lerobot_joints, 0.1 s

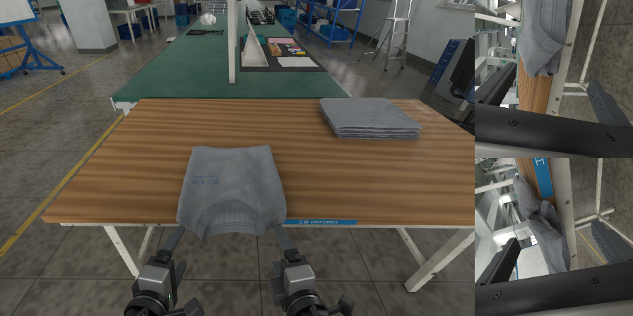R joints 6 37 -65 117 -55 -57 -4, 399 -91 6, 95 17 -26, -25 -4 -97, 94. L joints 41 47 -106 119 -48 -75 19, 398 129 5, 95 -17 -26, -26 4 -96, 94. Torso joints 394. Base. Head 0 38. Camera 126 0 480, 79 0 -61, 0 -100 0
{"right_j1.pos": 5.6, "right_j2.pos": 37.1, "right_j3.pos": -64.6, "right_j4.pos": 117.5, "right_j5.pos": -54.6, "right_j6.pos": -56.8, "right_j7.pos": -4.4, "right_grip.pos": 86, "left_j1.pos": 41.4, "left_j2.pos": 46.7, "left_j3.pos": -105.9, "left_j4.pos": 119.4, "left_j5.pos": -47.7, "left_j6.pos": -75.4, "left_j7.pos": 18.6, "left_grip.pos": 85, "t1.pos": 394.4, "forward.pos": 0.0, "left.pos": 0.0, "turn_left.pos": 0.0, "pan.pos": 0.0, "tilt.pos": 37.9}

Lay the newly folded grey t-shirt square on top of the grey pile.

{"right_j1.pos": 5.8, "right_j2.pos": 36.2, "right_j3.pos": -64.4, "right_j4.pos": 114.9, "right_j5.pos": -58.0, "right_j6.pos": -55.3, "right_j7.pos": -1.5, "right_grip.pos": 86, "left_j1.pos": 40.6, "left_j2.pos": 45.0, "left_j3.pos": -105.5, "left_j4.pos": 116.6, "left_j5.pos": -50.3, "left_j6.pos": -76.0, "left_j7.pos": 20.3, "left_grip.pos": 85, "t1.pos": 394.4, "forward.pos": 0.0, "left.pos": 0.0, "turn_left.pos": 0.0, "pan.pos": 0.0, "tilt.pos": 38.0}
